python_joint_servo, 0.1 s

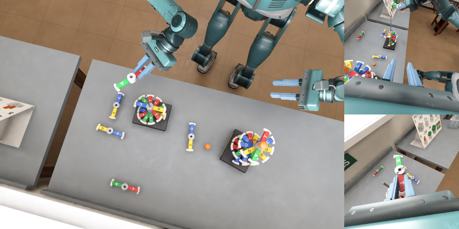R joints 94 32 -72 92 -138 100 73, 624 -215 336, 71 -35 -62, -44 -90 -1, 15. L joints 68 54 -31 102 -67 84 -26, 464 185 358, 21 -79 -58, -97 -26 0, 30. Torso joints 338. Base. Camera 834 18 1110, -18 -9 -98, -50 87 1
right.servo_j([1.648, 0.564, -1.263, 1.599, -2.416, 1.739, 1.269])
right.gripper.move(0.015)
left.servo_j([1.194, 0.947, -0.548, 1.779, -1.170, 1.470, -0.461])
left.gripper.move(0.030)
torso.move(0.338)
base.move(0.000, 0.000, 0.000)

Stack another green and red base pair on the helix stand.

right.servo_j([1.760, 0.379, -1.407, 1.398, -2.362, 1.770, 1.398])
right.gripper.move(0.000)
left.servo_j([1.191, 0.947, -0.548, 1.779, -1.170, 1.469, -0.463])
torso.move(0.340)
